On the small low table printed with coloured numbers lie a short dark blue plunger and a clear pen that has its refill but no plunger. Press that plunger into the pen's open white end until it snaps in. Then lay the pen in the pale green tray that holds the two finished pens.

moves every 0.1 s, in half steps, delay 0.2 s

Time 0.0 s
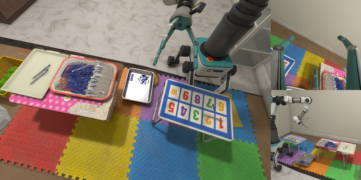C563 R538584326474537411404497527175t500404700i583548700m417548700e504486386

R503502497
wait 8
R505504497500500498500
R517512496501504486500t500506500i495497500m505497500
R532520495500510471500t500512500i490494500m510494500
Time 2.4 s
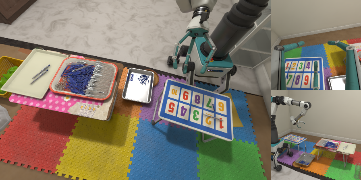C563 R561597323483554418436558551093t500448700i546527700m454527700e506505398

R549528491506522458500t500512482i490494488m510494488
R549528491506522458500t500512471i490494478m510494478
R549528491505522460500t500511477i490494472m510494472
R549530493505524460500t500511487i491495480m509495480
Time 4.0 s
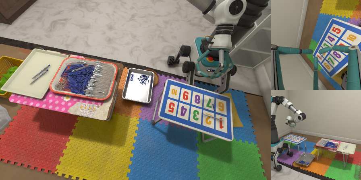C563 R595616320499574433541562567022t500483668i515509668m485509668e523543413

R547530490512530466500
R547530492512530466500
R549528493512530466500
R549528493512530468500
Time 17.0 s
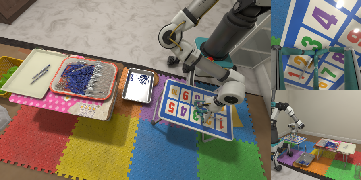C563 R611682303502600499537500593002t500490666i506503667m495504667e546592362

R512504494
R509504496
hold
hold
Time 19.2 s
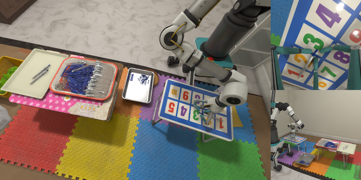C563 R612682302501600499527500596028t500480667i518510667m482510667e546592360

R499502496501454502500
R501502496502454500500
R501502494500456500500
R505504495500468500500
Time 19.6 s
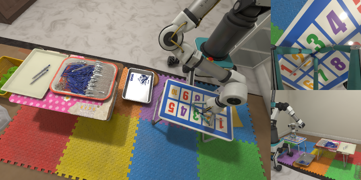C563 R611682302499600500500500600028t500480667i518510667m482510667e544589356

R510504492
R514504493
R516504493
R516504493
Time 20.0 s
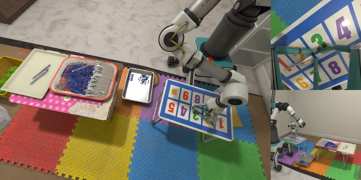C563 R612681301499600500483500598028t500480667i518510667m482510667e544588353

R516504493
hold
hold
hold
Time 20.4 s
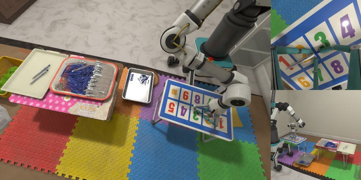C563 R615681301500600500483500598028t500480667i518510667m482510667e546589352

hold
R509482496500508500500
R520462494500516500500
R539462491500530500500
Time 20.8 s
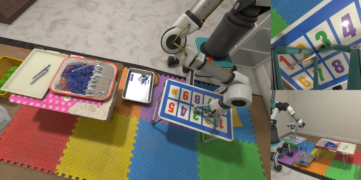C563 R615681300499600500483500599028t500480667i518510667m482510667e546590352

R554476488500540500500
R565492484502546500500
R570502483502548500500
R572512484500548500500e567540511
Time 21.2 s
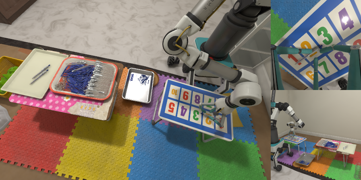C563 R622675299500600500501500600028t500480667i518510667m482510667e552593351

R567522485500546500500
R550536487500534502500
R531546491500520502500
R513538495500510500500
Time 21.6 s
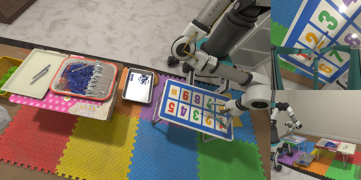C563 R634677296500600500528500596028t500480667i518510667m482510667e565600351

hold
R502510499
hold
hold
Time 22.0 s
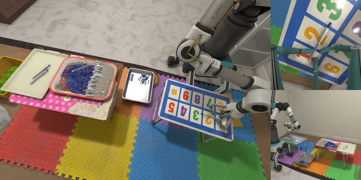C563 R636682296500600500535500594028t500480667i518510667m482510667e567601351

R501506496500498500500
R500506492500496500500t500502501i498499500m502499500
Rt500504501i496498500m504498500
R499506494t500504501i496498500m504498500
R501506496t500504500i496498500m504498500
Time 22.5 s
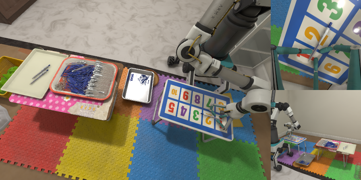C563 R636682295500600500534500594025t500482667i517510667m483509667e567600351

Rt500505500i496498500m504497500
Rt500504500i496498500m504497500
Rt500499501i496497500m504497500
Ri496497500m504497500
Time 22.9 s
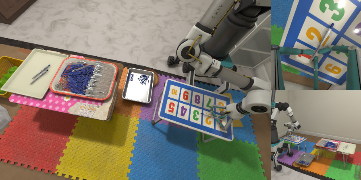C563 R636682294500600500533500594014t500488667i512507667m488507668e567600350

Ri496497500m505497500
Ri496497500m504497500
Ri496497500m504497500
Ri496497500m504497499
